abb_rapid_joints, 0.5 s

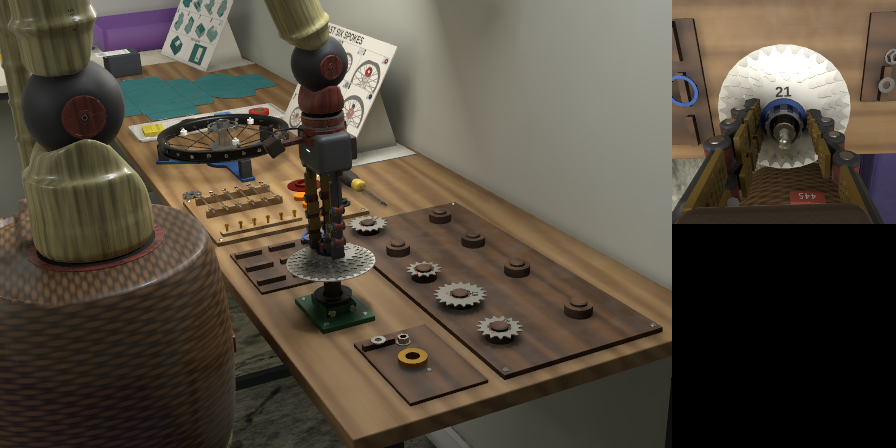R joints -8 -3 41 120 0 22 3, 381 51 927, -1 0 -100, 9 -100 0, 43. Torso joints 269. Camera -1 -1190 1487, 28 88 -38, 94 -32 -6
MoveAbsJ [-8.1,-2.5,40.7,120.1,-0.1,21.9,2.8], vmax, fine, tool0;
g_MoveTo 43.2;
Set_torso [269.0];

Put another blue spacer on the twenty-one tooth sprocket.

MoveAbsJ [-8.2,-2.5,40.7,120.1,-0.2,21.9,3.1], vmax, fine, tool0;
g_MoveTo 53.4;
